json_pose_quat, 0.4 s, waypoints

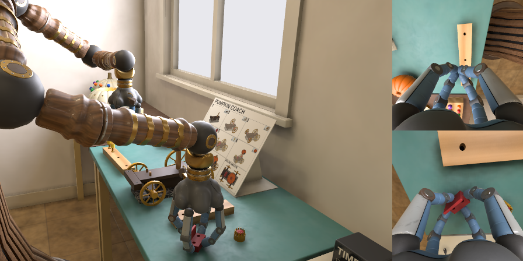R 514 -557 21, 0 0 -100, 70 -71 0, 30, tips 0 -25 176, 34 -1 179, 0 24 176, -35 -1 179. L 466 61 148, 0 0 -100, -67 -75 0, 2, tips 0 13 178, 13 2 178, 0 -9 178, -13 3 178. Base. Camera 196 -1237 546, 39 87 -29, 91 -40 3
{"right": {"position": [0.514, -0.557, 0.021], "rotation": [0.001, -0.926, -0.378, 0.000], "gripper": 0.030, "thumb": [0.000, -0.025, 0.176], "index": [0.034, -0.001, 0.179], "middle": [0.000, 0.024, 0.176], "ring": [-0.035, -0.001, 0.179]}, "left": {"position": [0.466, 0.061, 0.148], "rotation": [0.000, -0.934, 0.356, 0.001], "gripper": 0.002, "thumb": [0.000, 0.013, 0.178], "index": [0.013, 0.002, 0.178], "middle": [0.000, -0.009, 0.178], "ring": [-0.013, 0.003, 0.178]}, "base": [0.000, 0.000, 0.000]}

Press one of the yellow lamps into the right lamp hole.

{"right": {"position": [0.511, -0.531, 0.071], "rotation": [0.001, -0.837, -0.548, 0.000], "gripper": 0.015, "thumb": [0.000, -0.016, 0.171], "index": [0.007, 0.000, 0.167], "middle": [0.000, 0.008, 0.167], "ring": [-0.008, 0.000, 0.166]}, "left": {"position": [0.424, 0.144, 0.112], "rotation": [0.000, -0.924, 0.383, -0.002], "gripper": 0.032, "thumb": [0.000, 0.027, 0.178], "index": [0.027, 0.001, 0.179], "middle": [0.001, -0.026, 0.180], "ring": [-0.027, 0.002, 0.179]}}
